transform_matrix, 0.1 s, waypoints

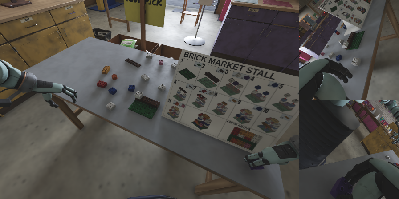R 271 -380 828, -1 0 -100, 7 100 0, 26, tips 12 19 104, 18 57 105, 3 58 105. L 521 299 892, 0 0 -100, -43 91 0, 51, tips 13 -7 104, 18 -71 105, 3 -71 105. Base. Camera 198 -7 1272, 64 -6 -76, -7 -100 2
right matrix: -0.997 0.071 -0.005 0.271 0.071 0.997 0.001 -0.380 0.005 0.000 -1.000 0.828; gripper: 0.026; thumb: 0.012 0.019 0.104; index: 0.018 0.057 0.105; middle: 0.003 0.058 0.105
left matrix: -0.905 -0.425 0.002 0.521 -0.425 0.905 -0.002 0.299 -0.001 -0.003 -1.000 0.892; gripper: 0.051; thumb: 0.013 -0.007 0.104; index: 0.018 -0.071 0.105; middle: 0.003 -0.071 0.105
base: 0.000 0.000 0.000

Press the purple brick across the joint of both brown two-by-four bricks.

right matrix: -0.998 0.062 -0.003 0.289 0.062 0.998 0.002 -0.366 0.003 0.002 -1.000 0.849; gripper: 0.011; thumb: 0.015 0.045 0.096; index: 0.017 0.041 0.100; middle: 0.004 0.050 0.103
left matrix: -0.903 -0.431 0.001 0.521 -0.431 0.903 -0.004 0.300 0.001 -0.004 -1.000 0.892
base: 0.000 0.000 -0.001
